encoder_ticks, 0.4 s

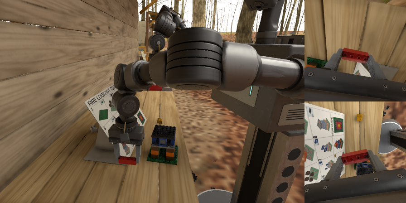R joints 136 36 -118 131 -68 28 94, 408 -249 1024, 0 -1 -100, -100 6 0, 63. L joints 100 5 -113 79 -70 14 55, 571 70 849, 0 0 -100, 95 -33 0, 63. Torso joints 661. Base. Camera 583 561 1237, -18 -92 -34, -98 19 1
3592,2457,705,3534,1276,2363,3118,63,3186,2102,767,2942,1248,2207,2678,63,661,0,0,2048

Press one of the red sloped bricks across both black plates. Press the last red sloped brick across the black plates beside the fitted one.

3556,2288,792,3504,1338,2375,3370,53,3186,2103,767,2942,1248,2207,2677,53,661,0,0,2048
